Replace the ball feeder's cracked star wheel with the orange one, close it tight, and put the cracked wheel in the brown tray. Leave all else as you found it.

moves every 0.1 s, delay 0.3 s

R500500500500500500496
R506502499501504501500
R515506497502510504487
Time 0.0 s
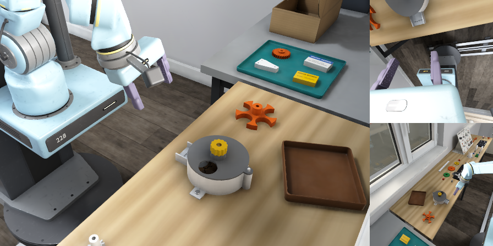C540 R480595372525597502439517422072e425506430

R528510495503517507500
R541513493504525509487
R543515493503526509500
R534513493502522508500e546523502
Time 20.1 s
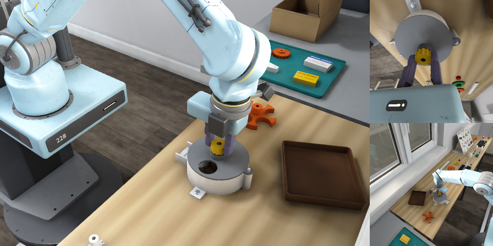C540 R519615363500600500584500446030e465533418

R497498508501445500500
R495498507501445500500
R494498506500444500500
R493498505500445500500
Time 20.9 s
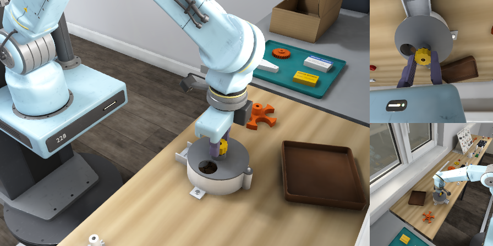C540 R518615369500600500552500585030e455528409

R492497497500447501500
R493497496500448501500
R494497495500447501500
R495497494500447501500
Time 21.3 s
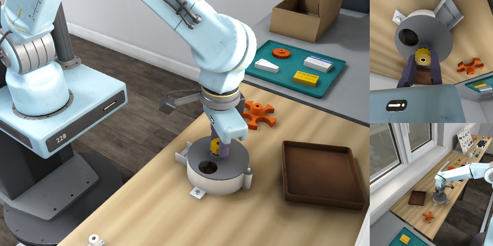C540 R514615369500600500462500593030e449527404

R497497493500448501500
R498497493500447501500
R500497493500447500500
R501497494500455500500
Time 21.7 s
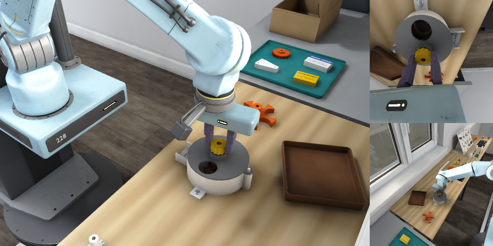C540 R512615367500600500407500537030e445528398

R501498496500467501500
R501501498500480501500
R500501499500491500500
hold
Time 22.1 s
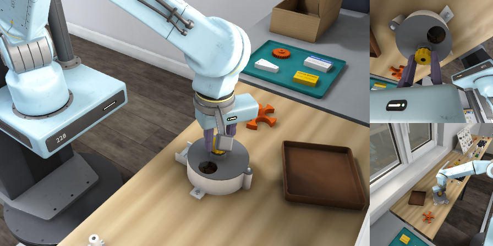C540 R512614364501600500407500463030e442530392

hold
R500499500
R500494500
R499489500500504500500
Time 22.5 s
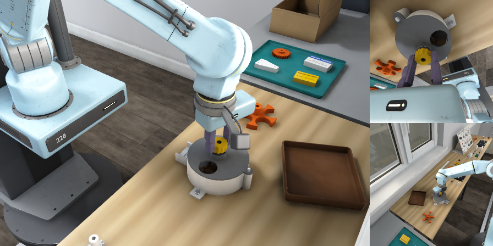C540 R512614364500600500416500446030e442531391

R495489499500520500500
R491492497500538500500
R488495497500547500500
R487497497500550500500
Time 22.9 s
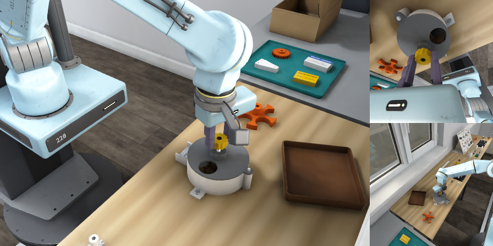C540 R512611364500600500412500452030e441530392

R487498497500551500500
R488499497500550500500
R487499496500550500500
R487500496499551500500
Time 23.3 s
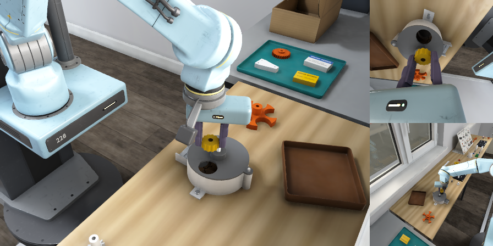C540 R506609362500600500402500521030e440526396

R488500496499551500500
R488502497500551500500
R487503497500551500500
R488505497500550500500
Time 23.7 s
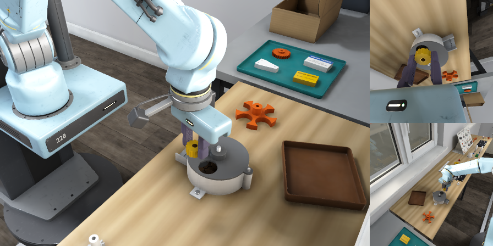C540 R501609361500600500445500583030e439523401

R488508497500550500500
R487513496500551500500
R488520496500548500500
R490527497500541500500
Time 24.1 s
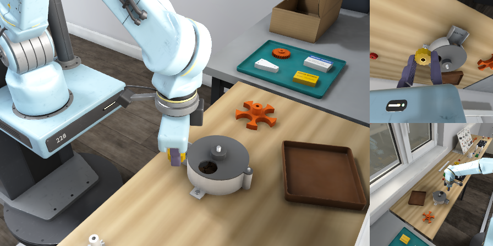C540 R496611359500600500519500598030e440521405

R493531498500529500500
R497531499500516500500
R499525500
R500517500
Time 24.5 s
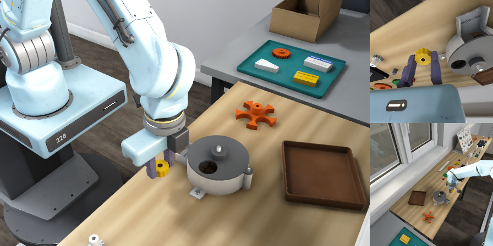C540 R491619358500600500572500569030e443522407

R500509500500500500500
R500505500
R500502500
R500501500
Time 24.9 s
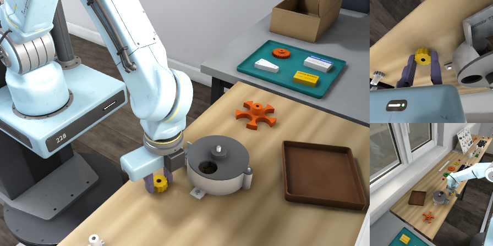C540 R490630358500600500581500558030e447526404

hold
hold
R500501500500500500510
hold
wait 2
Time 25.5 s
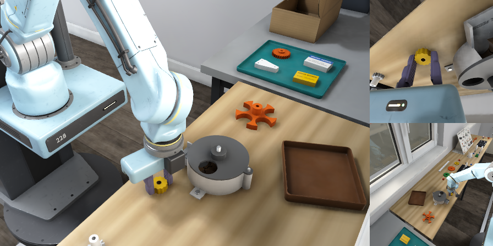C540 R490631358500600500582500558030e448526404

R501499500
R502497501
R502493502
R501488501
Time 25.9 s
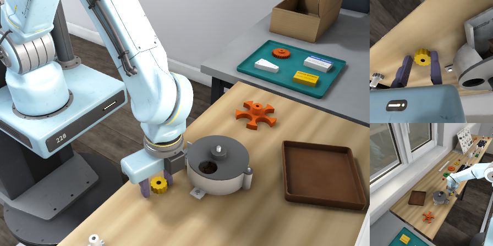C540 R490631358500600500582500558040e448526404

R502480501501509501500
R506470503504525502500
R510469504507538503500
R512477504509546502500
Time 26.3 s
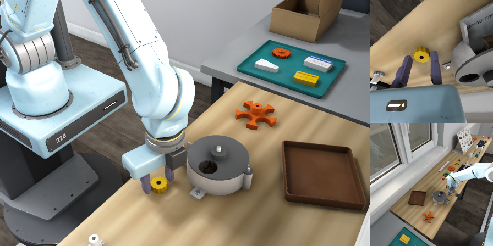C540 R491628358500600500582500558040e447525405

R513486505510550501500
R514491505510551499500
R515493505510551497500
R515494504509551495500
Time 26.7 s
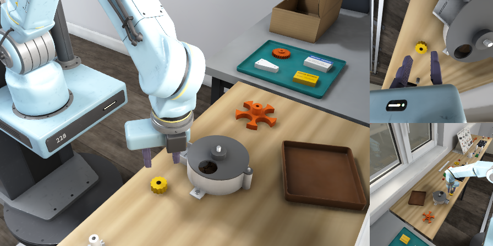C540 R495616360500600510600499509040e449524409

R516495503508551493500
R516496502506552492500
R515497501504551491500
R515498501503550490500
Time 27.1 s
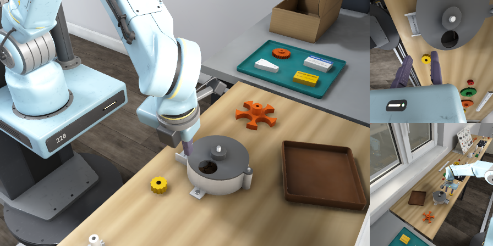C540 R501613362516597519577500437040e451524411

R514498499501551490500
R513498499499550491500
R511499499497544492500
R507499499497532494500
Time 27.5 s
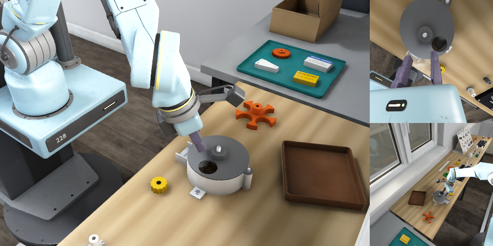C540 R508611362539592504510500400040e451521419

R504500499497520496500
R501500499
hold
R499500500500500500500
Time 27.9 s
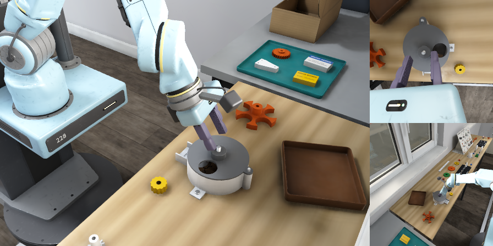C540 R513610361543587475448501415040e455520432

R500500500
hold
R500504500
R500511500
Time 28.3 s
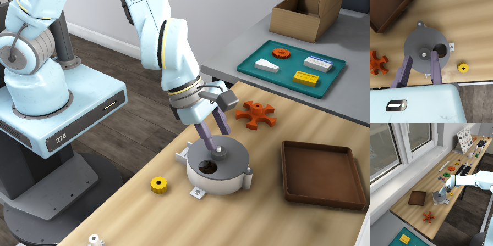C540 R513610361542586471442501419040e456520434

R501516500500500500497
R501516501500500500497
R501513502
R501507502
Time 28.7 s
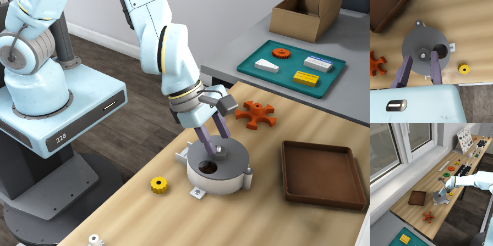C540 R513614361542586471442500419040e457521433

R501503502
R501501501
hold
R500500500500500500483
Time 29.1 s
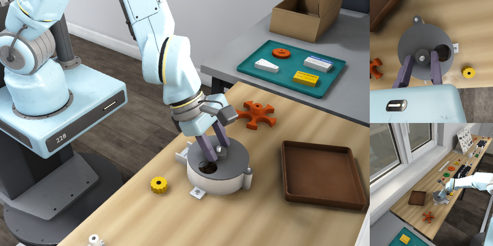C540 R514618362542586470442500419037e458522431

hold
hold
hold
hold
hold
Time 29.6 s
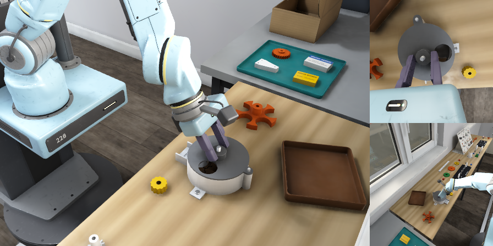C540 R514618362542586471442500419030e458522431

hold
hold
R500494500
R500488500
R500480500
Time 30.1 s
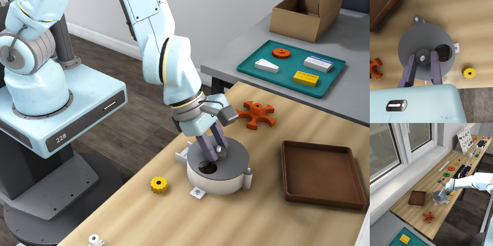C540 R514618362542586471442500419029e458522431

R498476497
R491479481500504501500
R483487462500508501500
R480495454500509500500
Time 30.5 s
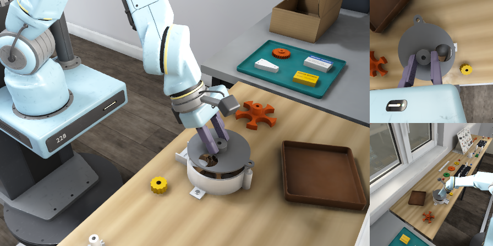C540 R514613362542586471442500419029e457521433

R477499452500510499500
R479507454500510500500
R481514459499508500500
R485522468499506500500e505513472
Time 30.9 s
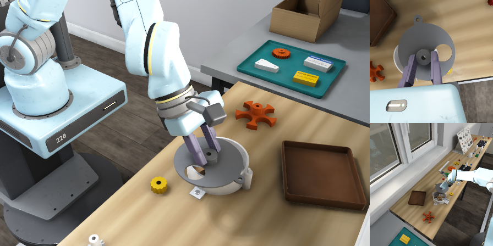C540 R506607346538586466433500426029e457522430

R489529477500505500500e504514474
R494533486500503500500e505514478
R497531494
R499525498
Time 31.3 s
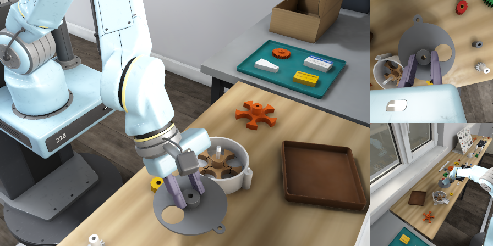C540 R498615330534586462425500434029e460527418

R500518499
R500510500
R500505500500500500510
R499502500
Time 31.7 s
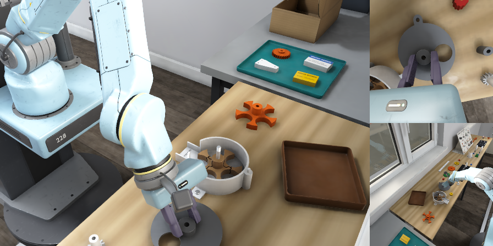C540 R497627327533586461424500435029e462533410

R498500499
R498499499
R499500499
hold
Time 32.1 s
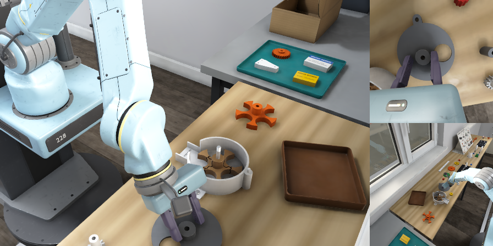C540 R497629327533586461424500435039e462534409

hold
R500491500
R501482502
R504473509500499500500
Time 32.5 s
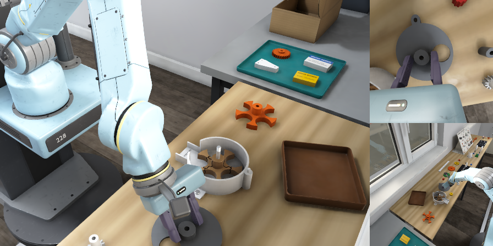C540 R496629327533586461424500435039e462534408

R508468517500497500500
R512471528499494500500
R517480536499493499497
R520487541500492499497
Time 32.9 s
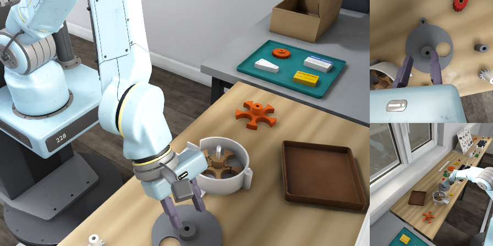C540 R497622328533586462424500435039e461531413

R520491542500491500500
R520495543500491500500
R519497540500492500500
R514499531500494499500
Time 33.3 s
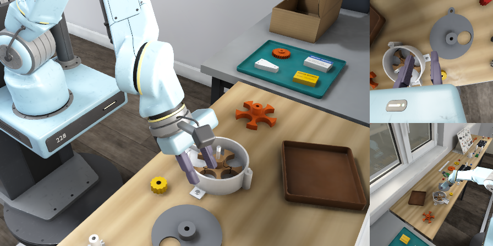C540 R504612343538585464431500427036e458523424

R509500520500496499500
R504500509500498500500
hold
hold
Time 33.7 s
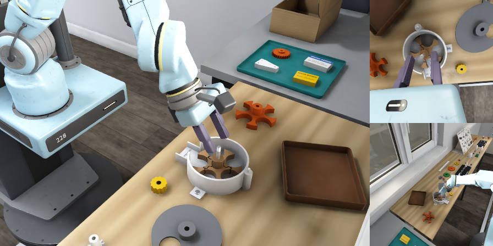C540 R512611360543585469441500420036e455520433

hold
R501506500
R501514500500500500497
R500522500
R499527500
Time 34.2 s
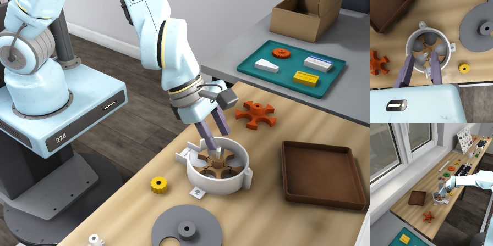C540 R513611362543585470442500419036e455519434

R500524500
R501517500
R501510502
R502505503
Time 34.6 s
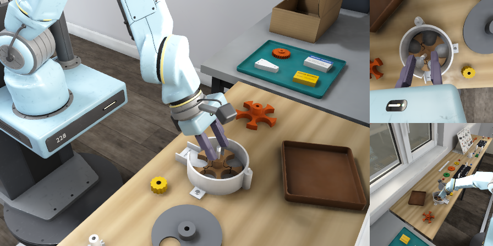C540 R514619362543585470442500419033e457522429

hold
hold
R500500500500500500481
hold
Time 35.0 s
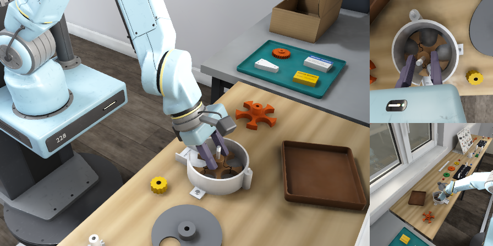C540 R514625363543585470442500419033e458523426

hold
hold
hold
hold
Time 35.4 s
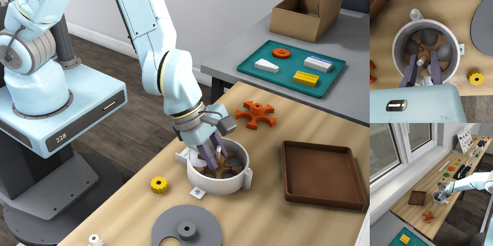C540 R514625363543585470442500419024e458523426

hold
hold
R500493500
R500485500
R499476500
